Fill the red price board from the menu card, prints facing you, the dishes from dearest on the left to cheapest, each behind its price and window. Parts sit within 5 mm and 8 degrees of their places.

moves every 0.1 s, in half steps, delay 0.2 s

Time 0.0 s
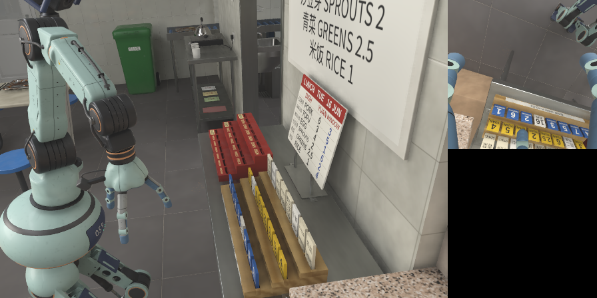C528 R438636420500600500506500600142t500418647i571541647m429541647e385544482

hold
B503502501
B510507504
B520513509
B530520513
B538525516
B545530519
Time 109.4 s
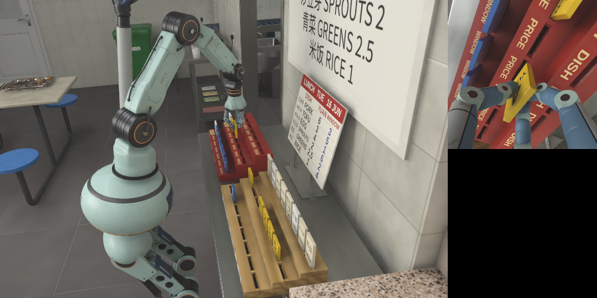C528 R503676630500600499599500512002t500487645i504505643m495504645e460560579

R497508526t501527483
R498504510t501527483
R500500502502500500500t501527483
Rt501527483
Rt501527483
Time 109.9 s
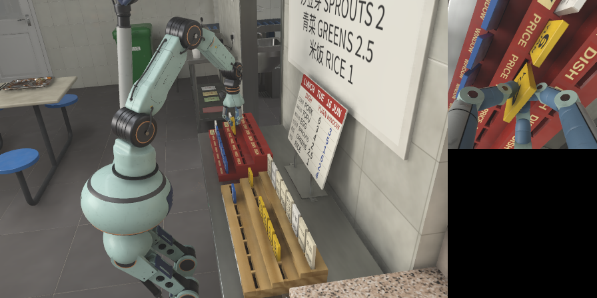C528 R502678639500600499599500512002t500487645i504505643m495504645e460563584

R500502500t501527483
R500506500t501527482
R500508498t501527482
R502510498t501527483
R502512500t501527483
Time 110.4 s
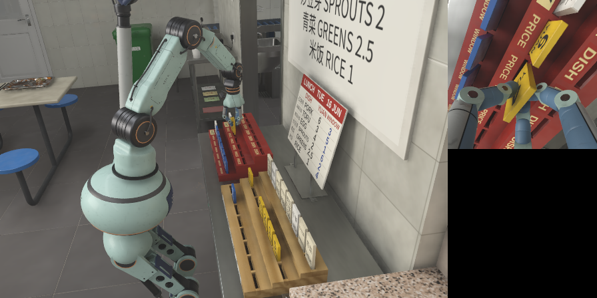C528 R502679639500600500599500512002t500487645i504505643m495504645e461563584

R500512500t501527483
R500510500t501527482
R500510500t501527482
R500512500t501527483
R500512500t501527483
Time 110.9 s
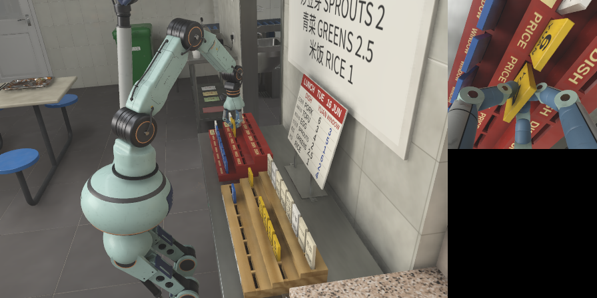C528 R502682639500600500599500512002t500487645i504505643m495504645e462565585

R500512500t501527483
R500512500t501527482
R500512498t501527482
R500508500t501526483
Rt501526483
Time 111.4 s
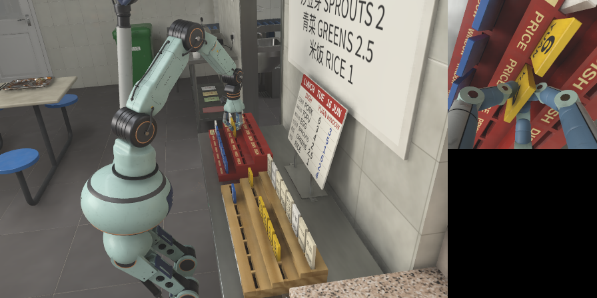C528 R502685639500600500599500512002t500487645i504505643m495505645e463566586

R500502500t501526483
Rt501527483
Rt501525484i476484479m527483475
Rt501513493i488492491m514491490
R500500500t500499500i500500501m500500501
R500498500t500498500i502501500m498501500
R500496500t500496500i503502500m497502500
R500488500t500492500i508504501m490505500
R500478500t500491500i510504502m490505501
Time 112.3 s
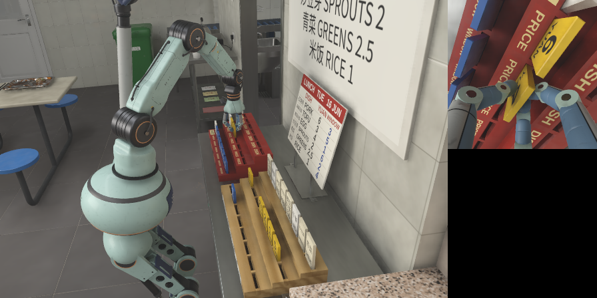C528 R502685639500600500599500512007t500484646i507506644m493506646e462566586

R500462498t500496501i509503502m491504501
R502444494i506502501
R503442474t500502500i504501501
R506456444t500501500m498500500
R511476418m499500500
